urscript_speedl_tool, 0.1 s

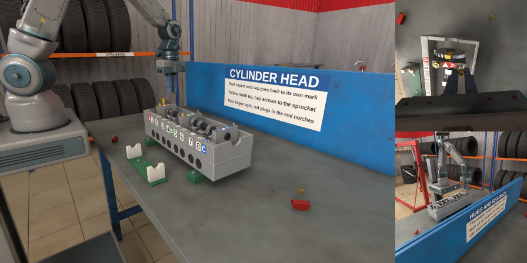R -105 154 904, -1 100 0, 70 1 72, 12. Base. Camera 1156, 0 34 94, 100 1 0

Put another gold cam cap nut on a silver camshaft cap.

speedl(in_tool([-0.008, 0.000, 0.006, 0.00, 0.01, -0.04]), a=5)
rq_move(255)
set_base([0.000, 0.000, 0.00])
